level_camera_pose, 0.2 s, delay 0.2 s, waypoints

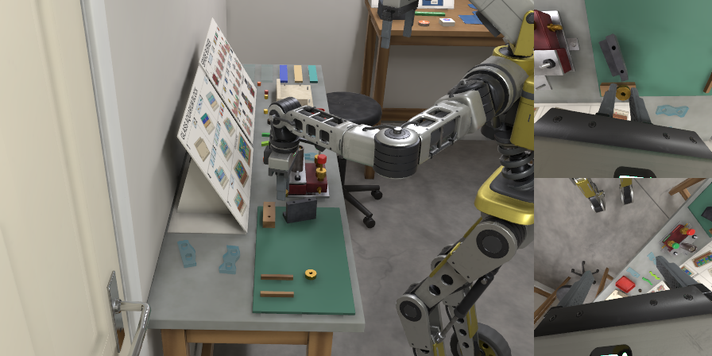R 349 526 1572, 0 100 0, -62 0 -78, 110. L 47 794 1232, 0 100 0, -26 0 -97, 23. Camera 889, 1 52 85, 100 -1 0
R587631643500600500438500422110 L512699558500600500474500403023

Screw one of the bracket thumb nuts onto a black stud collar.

L516697570501600500473501404000
